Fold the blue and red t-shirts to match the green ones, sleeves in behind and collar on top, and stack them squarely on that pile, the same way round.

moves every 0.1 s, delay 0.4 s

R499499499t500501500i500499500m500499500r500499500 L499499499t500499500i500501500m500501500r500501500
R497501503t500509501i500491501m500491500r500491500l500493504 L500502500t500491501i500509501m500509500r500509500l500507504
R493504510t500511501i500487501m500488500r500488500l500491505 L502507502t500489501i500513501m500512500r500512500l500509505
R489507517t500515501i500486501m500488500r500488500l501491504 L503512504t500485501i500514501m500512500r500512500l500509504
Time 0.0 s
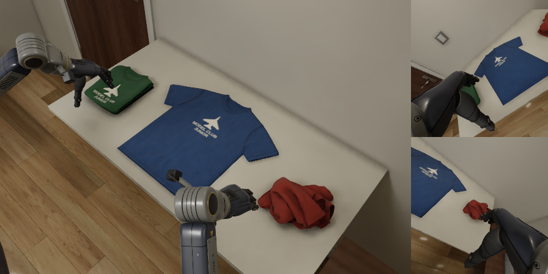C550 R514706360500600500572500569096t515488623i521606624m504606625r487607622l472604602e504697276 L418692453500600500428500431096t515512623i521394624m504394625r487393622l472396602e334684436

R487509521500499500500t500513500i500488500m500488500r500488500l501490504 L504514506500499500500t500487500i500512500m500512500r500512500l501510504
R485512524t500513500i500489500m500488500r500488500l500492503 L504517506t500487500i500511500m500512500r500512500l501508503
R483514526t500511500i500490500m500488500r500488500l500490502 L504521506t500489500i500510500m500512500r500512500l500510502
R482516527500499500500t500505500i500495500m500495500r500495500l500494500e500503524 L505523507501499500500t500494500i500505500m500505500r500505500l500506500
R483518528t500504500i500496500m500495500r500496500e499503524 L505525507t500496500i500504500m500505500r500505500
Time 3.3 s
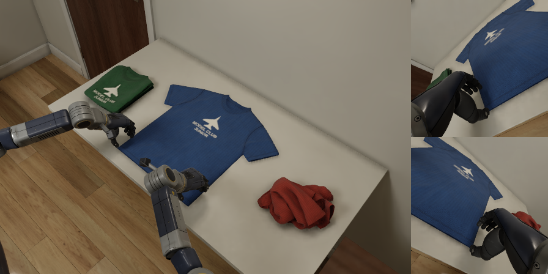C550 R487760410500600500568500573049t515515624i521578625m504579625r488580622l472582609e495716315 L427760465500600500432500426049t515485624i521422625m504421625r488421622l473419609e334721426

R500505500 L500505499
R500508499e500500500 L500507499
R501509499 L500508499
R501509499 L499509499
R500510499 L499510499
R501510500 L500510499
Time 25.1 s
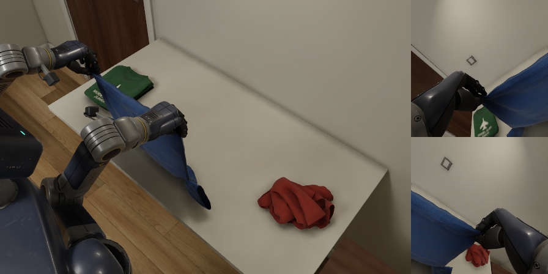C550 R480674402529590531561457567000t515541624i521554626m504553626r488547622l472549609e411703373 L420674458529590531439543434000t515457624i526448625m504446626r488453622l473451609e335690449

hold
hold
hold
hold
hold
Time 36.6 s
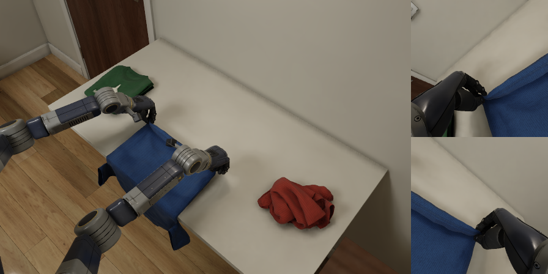C550 R508760433507599508567489573000t515541624i521554626m504553626r488547622l472549609e431721356 L448760488507599508432511427000t515457624i526448625m504445626r488453622l473451609e355718433

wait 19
B501500500
B507500500
B515501500
B524501500
B532502500
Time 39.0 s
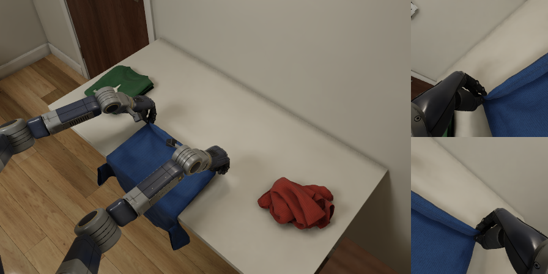C550 R508760433507599508567489573000t515541624i521554626m504553626r488547622l472549609e431721356 L448760488507599508432510427000t515457624i526448625m504445626r488453622l473451609e355718433

B540502500
B545502500
B548502500
B550502500
B551502500
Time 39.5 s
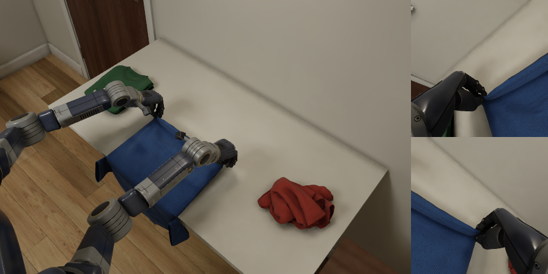C550 R517760442507599508567489573000t515541624i521554626m504553626r488547622l472549609e439721363 L457760497507599508432511427000t515457624i526448625m504445626r488453622l473451609e362718440

B550503501
B548503500
B544502500
B539501500
B532501500
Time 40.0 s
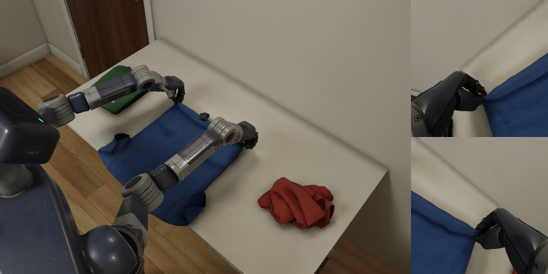C550 R536760462507599508567489573000t515541624i521554626m504553626r488547622l472549609e457721383 L476760517507599508432510427000t515457624i526448625m504445626r488453622l473451609e380718460

B524501500
B516501500
hold
hold
hold
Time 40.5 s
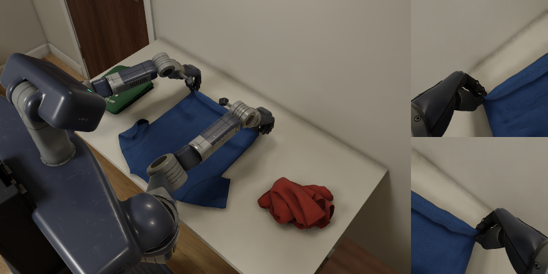C550 R551760478507599508567489573000t515541624i521554626m504553626r488547622l472549609e473721400 L491760533507599508432510427000t515457624i526448625m504445626r488453622l473451609e396718477

hold
hold
hold
hold
hold
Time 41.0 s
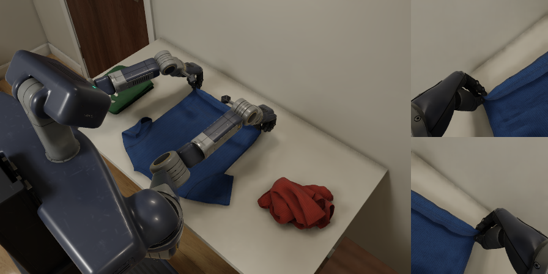C550 R552759479508599508567489573000t515541624i521554626m504553626r488547622l472549609e475721403 L492759534507599508433511427000t515457624i526448625m504445626r488453622l473451609e398718480

hold
hold
hold
hold
hold
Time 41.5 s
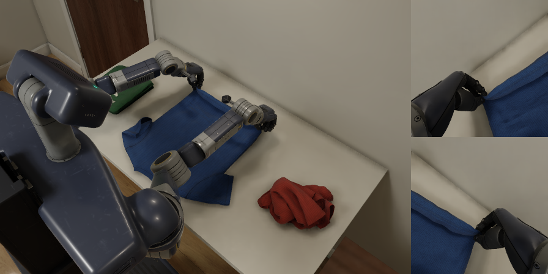C550 R552760480507599508567489573000t515541624i521554626m504553626r488547622l472549609e476721403 L492760535507599508432510427000t515457624i526448625m504445626r488453622l473451609e399718480

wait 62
R502503500499500501500 L502503500499500501500
R503508502497500503500 L503507502498500502500
R504510503497500503500 L505510504497500503500
R505510503497500503500 L505511504496500504500
R505510503497500503500 L504511503496500503500
R504509502497500503500 L503509503497500503500
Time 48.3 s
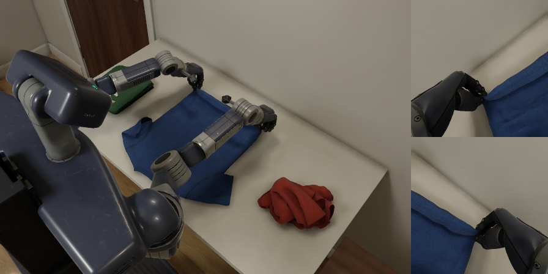C550 R552761480507600507567490573000t515541624i521554626m504553626r488547622l472549609e476721403 L493760535506600507432510427000t514457624i526448625m504445626r488453622l473451609e400718480

R502504501 L502504501
hold
R499499498
hold
hold
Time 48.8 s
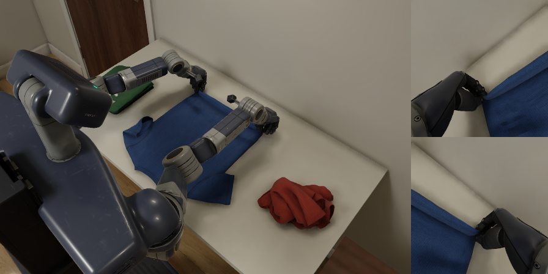C550 R555767482500600501568499574000t515541624i521554626m504553626r488547622l472549609e485717404 L495767537500600500432500427000t514457624i526448625m504445626r488453622l473451609e407716480

hold
Rt504530485i498482492m501491495r500502500l499503501 Lt504471485i494512494m500510495r500497500l499497501
Rt502509495i499498498m500505498r499511501l498511502 Lt502492495i495500498m500497498r499489501l497490502
Rt501484500i501515501m500517500r498529502l498523501 Lt501518500i496481501m500482500r499479501l497476501
Rt500474501i502518500m500521500r499530501l500524500 Lt502528501i498477501m501478500r500476500l501472499
Rt500471501i501518499m500517500r501519498l501516499 Lt502531501i498478500m500481500
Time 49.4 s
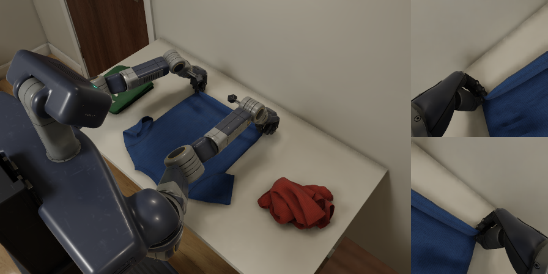C550 R555767482500600500568500574000t515541624i521554626m504553626r488547622l472549609e485717404 L495767537500600500432500427000t514457624i526448625m504445626r488453622l473451609e408716480

Rt500484500i500513499m500512499l501508499 Lt500517500i498488499m500491499r501491499
Rt500496499i500506499m500506499l502506499 Lt500505500i499496500r500494499
Rt500501500m500503500 Lt500499500
Rl501503499 Li500501500m500501500r500497500
hold
